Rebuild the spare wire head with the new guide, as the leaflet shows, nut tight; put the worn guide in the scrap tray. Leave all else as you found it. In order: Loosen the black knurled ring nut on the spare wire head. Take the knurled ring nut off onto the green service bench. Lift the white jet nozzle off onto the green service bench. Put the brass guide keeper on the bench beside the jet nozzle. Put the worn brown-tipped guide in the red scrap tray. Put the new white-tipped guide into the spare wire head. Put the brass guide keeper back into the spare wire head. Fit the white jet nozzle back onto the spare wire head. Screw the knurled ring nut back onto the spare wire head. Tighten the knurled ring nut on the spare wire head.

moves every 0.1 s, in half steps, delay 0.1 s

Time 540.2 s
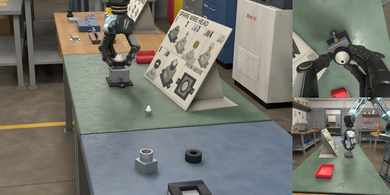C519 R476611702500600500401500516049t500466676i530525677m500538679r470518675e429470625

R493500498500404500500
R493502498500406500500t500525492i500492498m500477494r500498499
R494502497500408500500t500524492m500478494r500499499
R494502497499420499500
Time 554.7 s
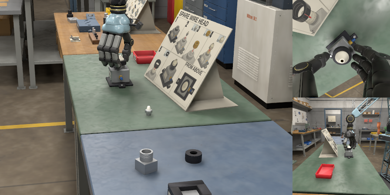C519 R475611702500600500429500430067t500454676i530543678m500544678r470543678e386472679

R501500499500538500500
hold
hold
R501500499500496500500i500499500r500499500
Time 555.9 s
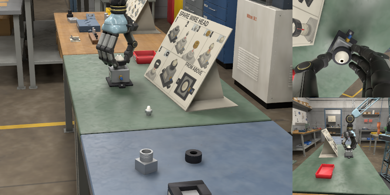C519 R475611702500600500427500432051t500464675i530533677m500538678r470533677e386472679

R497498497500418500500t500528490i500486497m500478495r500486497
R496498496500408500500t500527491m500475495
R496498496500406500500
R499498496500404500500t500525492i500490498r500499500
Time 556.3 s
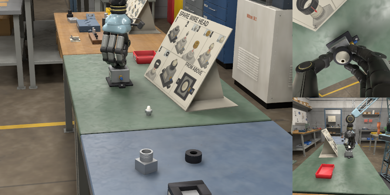C519 R475611703499600499487499401049t500467674i530527676m500539678r470519674e391468672

R499498496501404499500t500523493i500491498m500476495r500501501
R499498496501406499500t500521494i500492498m500477495
R499498496501406501500t500519494m500478495r500502501
R500498497501406501500t500517496i500494499m500480496r500502501
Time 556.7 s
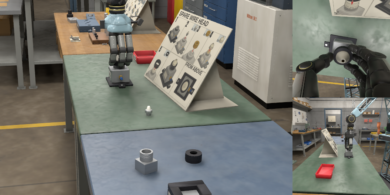C519 R474611702500600499549499413049t500467675i530528677m500539678r470520675e396465664

R500498497501406501500t500516496r500502501
R500498497500406500500t500515496i500495499m500481496
R501498499500406500500t500514497r500502501
R501498499501406501500t500513497i500496499m500482497
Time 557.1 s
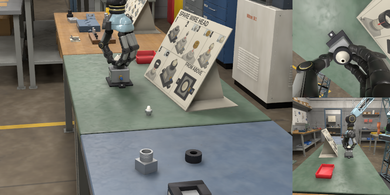C519 R474611701500600499597500475049t500467675i530528677m500540678r470522676e402463656

R501498499501406501500t500512497m500483497r500503500
R500498500501406501500t500511497i500497499
R500500500500406500500t500510497m500484497r500502500
R500500500500406500500m500483497
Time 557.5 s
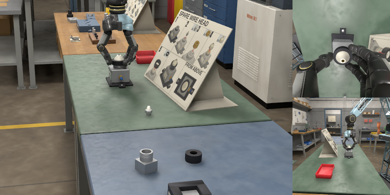C519 R475611701500600499589500545050t500467675i530528677m500540679r470525676e407463649

R499498501500406500500t500512497
R499500501501406501500i500496499m500482497
R499500501500406503500t500514496i500495499m500481496r500498500
R499500501499404501500
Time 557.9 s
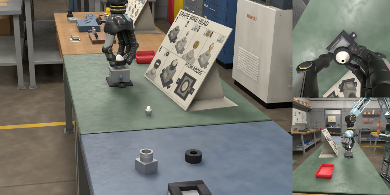C519 R476611700500600500545500589050t500467675i530528677m500540679r470525676e413463642

R497500503500404500500
R497500503500402500500
R497500503499402501500t500513497
R496500501499402501500t500512497i500497499m500482496r500501500
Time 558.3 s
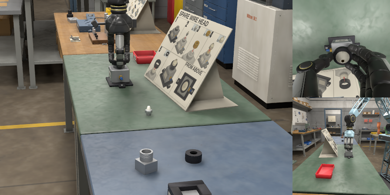C519 R476611701500600500464500593050t500466675i530527677m500539679r470523676e420465635

R496500501499402501500t500511497
R496500501499404501500i500498500m500483497
R494500500499406501500t500511497m500484497
R494500500499406501500t500512497
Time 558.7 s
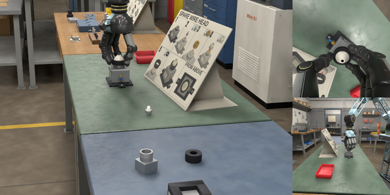C519 R476611702500600500415500553050t500465676i530526677m500538679r470524676e426467628

R494500500501406501500t500513497m500484497
R494500500501406501500
R494500500499406501500
R494500500497406500500
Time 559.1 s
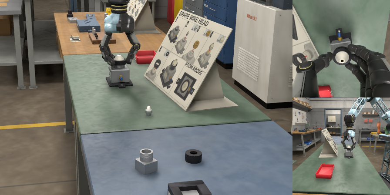C519 R476610702500600500401500483050t500465676i530526677m500538679r470524676e432471621

R494500500500406500500
R496500498501420501500
R496502498500438500500
R497502500500462500500t500512497i500500499m500485497r500501500
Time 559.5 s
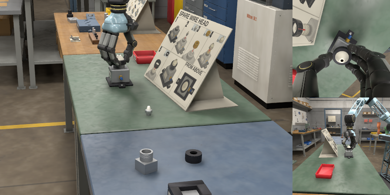C519 R476610702500600500436500424050t500465676i530526677m500538679r470524676e438475615

hold
R499500499499498501500
hold
Rt500514496i500498500m500484497r500499500
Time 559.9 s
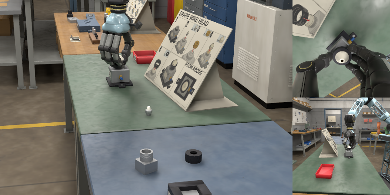C519 R475610702500600499441499419050t500465676i530527676m500538679r470525676e438476614

Rt500515496i500497500
R499498499
R499494499
R499482499
R499470499t500513497i500499500
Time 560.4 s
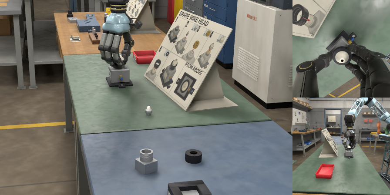C519 R475610702500600499441499419050t500466676i530526677m500538679r470524676e438475614

R496460504501504499500t500512497m500485496r500501500
R491454514500508500500t500511497m500486497
R477462540500522500500t500510498
R461480570500540500500m500484497
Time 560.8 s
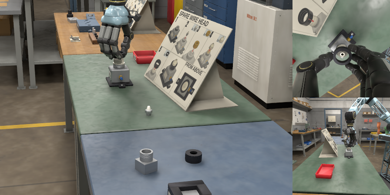C519 R473600706500600500434500425050t500466676i530527677m500539679r470525676e433471615

R451498588500550500500
R446510592500554500500
R449528587500550500500
R455550579500544500500
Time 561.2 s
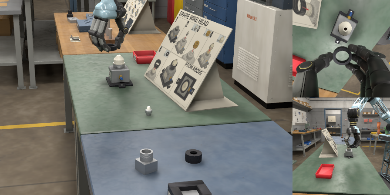C519 R463601723500600500412500452050t500466676i530527677m500539679r470525676e430473633

R466572561500534500500m500485497
R477586537501522499500
R489584518501512499500i500499500
R497574506t500510498r500501501
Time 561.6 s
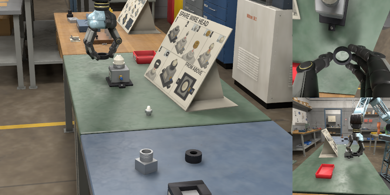C519 R456620735500600499404499473050t500466676i530527677m500539679r470525676e431481647

R500556500
R499538499
R500518497
R500512497t500509498m500488498
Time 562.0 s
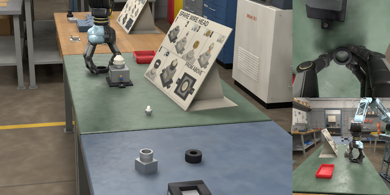C519 R456628735500600499404500473050t500465676i530527677m500538678r470526677e434485649

hold
hold
Rt500508499i500501500m500489499r500502500
Rt500499502i500512502m500500503r500516503
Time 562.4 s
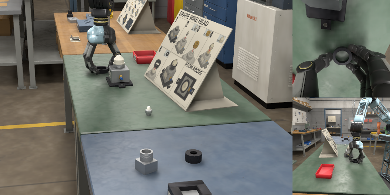C519 R456628736500600500404500473050t500465676i530527677m500539678r470526677e434485649

Rt500473506i500550504m500522505r500548505
Rt500452503i500583489m500537503r500579491
R497516497500502500500t500448498i500579483m500543500r500584479
R497520497t500461494i500551480m500531496
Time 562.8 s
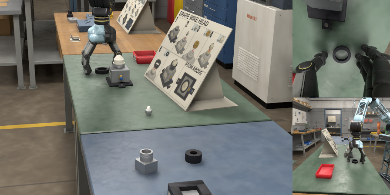C519 R456627736500600500403500474114t500430682i530598674m500567683r470596675e434485649

Rt500479495m500519497
Rt500488496i500513490m500516496r500511492
Rt500492497m500513496
R501498499t500498498m500501498
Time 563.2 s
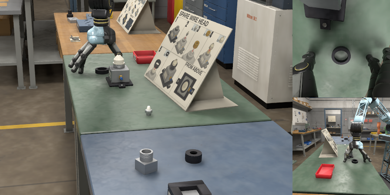C519 R456629736500600500403500474152t500407676i530623658m500593677r470624657e434486649

R501474499t500505499m500491500
R502448496t500510500m500486501
R505422490t500511500m500487500
R508410482t500511500m500488500
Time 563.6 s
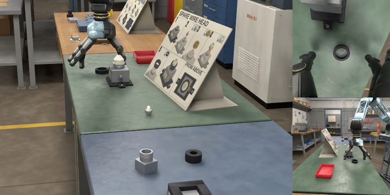C519 R457616734500600500403500474137t500417676i530624657m500577678r470625657e431480645

R517410468t500510500m500489500
R525420453t500508500m500489500
R536440435t500507500m500489500
R543460423t500507500m500488500
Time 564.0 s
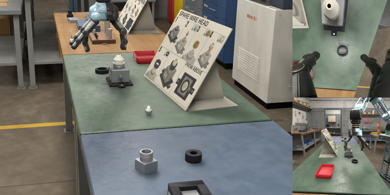C519 R462601725500600500403500474117t500426676i530624657m500566678r470625657e426470633

R546478417t500507500m500488500
R546492417t500508500m500488500
R540502425t500509500m500494500
R534510439t500509500m500495500
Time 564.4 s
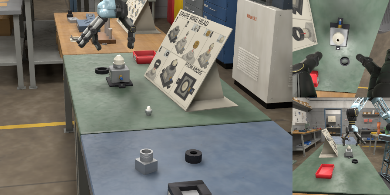C519 R472599707500600500403500474096t500434676i530624657m500553678r470625657e426466621

R522522461t500510500
R509528481t500510500
R503518492t500499500m500496500
Rt500512500i500496503m500477497r500496503
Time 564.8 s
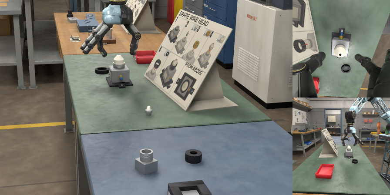C519 R475603701500600500403500474084t500442676i530624657m500549678r470625657e428467619

R500500500t500499500i500500499m500500501r500500499
Rt500503500i500501499m500505501r500501499
Rt500504499m500508501
Rt500500499m500499500
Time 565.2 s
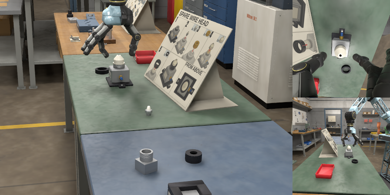C519 R475603702500600500403500474079t500446676i530625657m500548678r470625656e428467619

R500506500t500503500m500492500
R501518499t500505500m500489500
R500522497t500509500m500488500
R499520499t500511500m500488500
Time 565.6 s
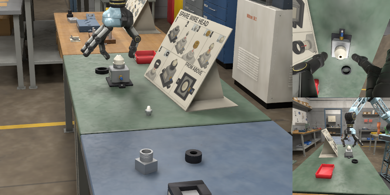C519 R475606701500600500403500474064t500450676i530625657m500538678r470625656e430469619

R500516500t500512500m500488500
R501512501t500512500m500495500
R501506499t500512500m500495500
Rt500512500
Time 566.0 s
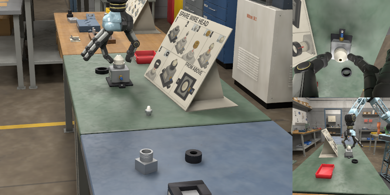C519 R475609701500600500403500474042t500463676i530625657m500528678r470625656e431470620

Rt500502499i500499501m500493498r500498502
R500500500t500504498i500494505m500487496r500493506
Rt500507497i500493506m500480494
Rt500510497i500492506r500493506
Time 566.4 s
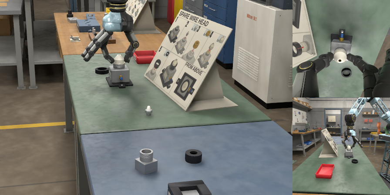C519 R475609701500600500403500474034t500466675i530621660m500523677r470620661e431470620

Rt500511497i500492506r500492506
R500496500i500492506r500492506
R500492500i500492505r500492506
R500484500i500492505r500492505
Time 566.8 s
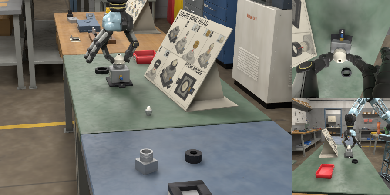C519 R475608701500600500403500474033t500466675i530610668m500523678r470611668e430469620

R500476500i500492505r500492505
R499468493i500492505r500493504
R498460480i500492505r500493504
R497468452i500491504r500494503
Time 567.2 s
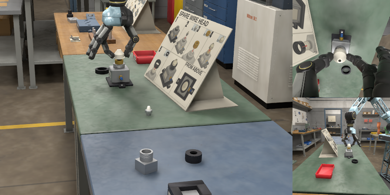C519 R475602699500600500403500474033t500466675i530602673m500523678r470603673e427466617

R492484420500498500500
R491502400i500495502r500496502
R491512398
R492530405r500497501
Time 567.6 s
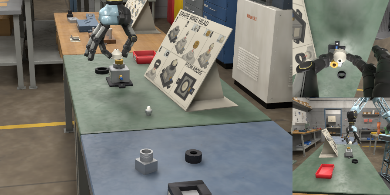C519 R473601680500600500404501473033t500466675i530595676m500523678r470598675e421459605

R491550413
R495568435
R496582457r500498500
R498582477
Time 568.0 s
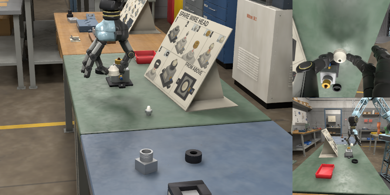C519 R471615665500600500404500473033t500466675i530595676m500523678r470595676e424462601

R499570490
R499550499
R499534501
R500520500
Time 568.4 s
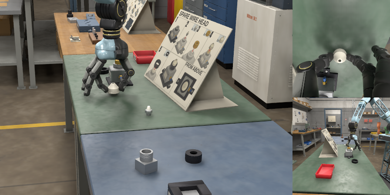C519 R471627664500600500404500474033t500466675i530595676m500523678r470594676e431467604

hold
hold
Rt500507499m500489497
R500498500t500502500m500497500
Rt500499500m500501500
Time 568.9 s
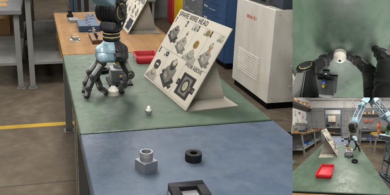C519 R471628664500600500404500473034t500466675i530595676m500523678r470594676e431468604

hold
Rt500499499m500501499
Rt500499500
R500496500t500496500i500504498m500504500r500504498
R500488500t500491500i500514493m500512500r500513493
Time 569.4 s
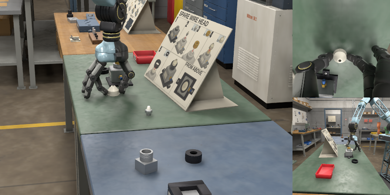C519 R471628664500600500404500473038t500464675i530595676m500525678r470594676e431468604

R500466500t500488500i500520489m500515500r500522488
R500442503i500520488m500514500r500519489
R499420514i500516489r500513492
R503410530t500498500i500511491r500510492
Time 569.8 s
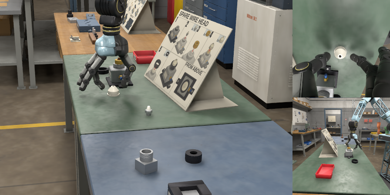C519 R471618664500600500404500473063t500454675i530615665m500540678r470614665e424462601

R506420557t500500501i500507494r500508493
R508438580t500502500r500507495
R510460597i500505496
R509478602t500502500r500502499
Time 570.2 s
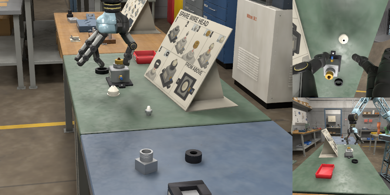C519 R473602681500600500404500474065t500454675i530622659m500542678r470625657e422460606

R507494597i500502498
R507502585
R506512563
R504518537
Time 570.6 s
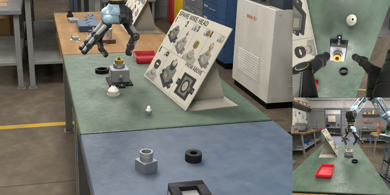C519 R475601698500600500404499473064t500455675i530624657m500542678r470625657e427466617

R502514517
hold
hold
hold
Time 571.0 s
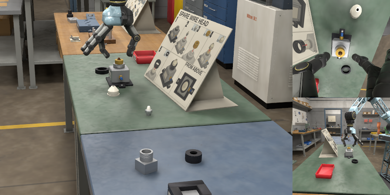C519 R475604701500600500404500474064t500455676i530624657m500542678r470625657e429468619

R501512499t500501500m500499500
R500522500t500505500m500495500
R500524500t500508500m500492500
R501518501t500511500m500489500
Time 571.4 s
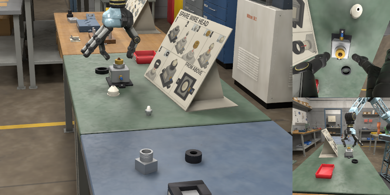C519 R475607701500600500404500473060t500457676i530624657m500540678r470625657e430469620

R501514501t500512500m500488500
R500510500t500512500m500488500
R499506499t500504500m500498500
Rt500504499i500498501m500494498r500499501
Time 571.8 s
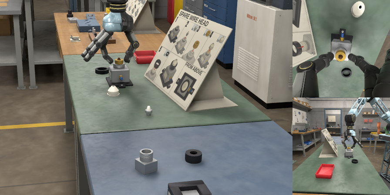C519 R475610701500600500404500473033t500470676i530624657m500527678r470625657e431470620

Rt500508498i500494505m500487496r500495504
Rt500513496i500493506m500480493r500492507
Rt500513496i500492506m500483494r500492507
Rt500513496i500492506m500484495r500492506
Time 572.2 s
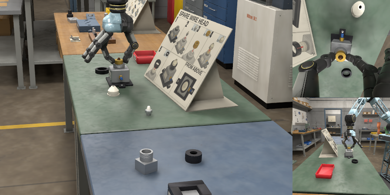C519 R475610701500600500404500473026t500472675i530618663m500522676r470618663e431470620

Ri500492506r500492506
R500498500i500492505r500492505
R500496500i500492505r500492505
R500492500t500511497i500492505m500483494r500493505
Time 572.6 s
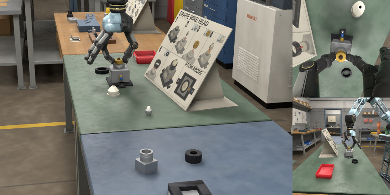C519 R475610701500600500404500473026t500473675i530609669m500522677r470610669e431470620

R500482500i500492505m500482494r500492504
R500474497i500492505r500495503
R502464487500502500500i500493503r500499500
R507462472r500497501
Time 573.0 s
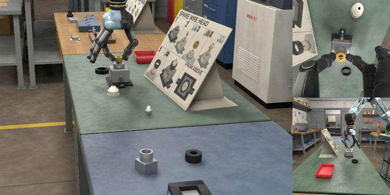C519 R475605701500600500404500474026t500473675i530600674m500522677r470602674e429467618

R515474443500502500500
R521488416500504500500i500498501r500496502
R524498402i500498501r500496502
R525500399499506501500
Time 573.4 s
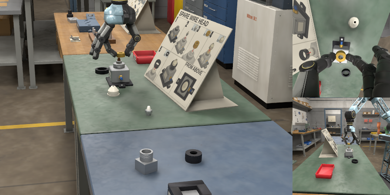C519 R479601687500600500403500476026t500473675i530596676m500522677r470599675e425463608

R525506399499506501500
R525514399500504500500
R523530406500504500500
R519550417499504501500
